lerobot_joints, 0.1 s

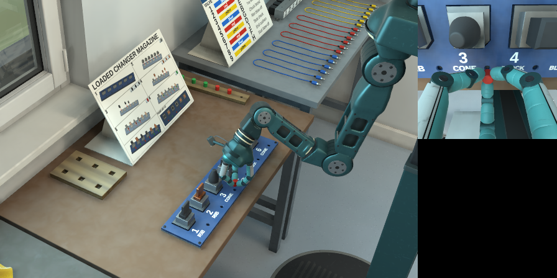R joints -22 3 122 24 -92 148, 381 169 51, 0 0 -100, -47 -88 0, 10, tips 0 -13 151, 12 7 151, -12 7 151. Torso joints 617. Base. Camera -172 1343 1264, 38 -68 -63, -85 -52 5
{"j1.pos": -21.8, "j2.pos": 3.0, "j3.pos": 121.6, "j4.pos": 24.3, "j5.pos": -91.7, "j6.pos": 147.8, "grip.pos": 7, "thumb_x.pos": 0.0, "thumb_y.pos": -12.9, "thumb_z.pos": 150.8, "index_x.pos": 12.0, "index_y.pos": 6.9, "index_z.pos": 151.2, "middle_x.pos": -11.6, "middle_y.pos": 6.7, "middle_z.pos": 151.1, "t1.pos": 617.3, "forward.pos": 0.0, "left.pos": 0.0, "turn_left.pos": 0.0}

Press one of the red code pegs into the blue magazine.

{"j1.pos": -21.9, "j2.pos": 2.2, "j3.pos": 120.1, "j4.pos": 24.2, "j5.pos": -89.6, "j6.pos": 147.0, "grip.pos": 0, "thumb_x.pos": 0.0, "thumb_y.pos": -1.1, "thumb_z.pos": 144.2, "index_x.pos": -5.5, "index_y.pos": -3.2, "index_z.pos": 140.1, "middle_x.pos": 4.4, "middle_y.pos": -1.3, "middle_z.pos": 142.1, "t1.pos": 617.3, "forward.pos": 0.0, "left.pos": 0.0, "turn_left.pos": 0.0}
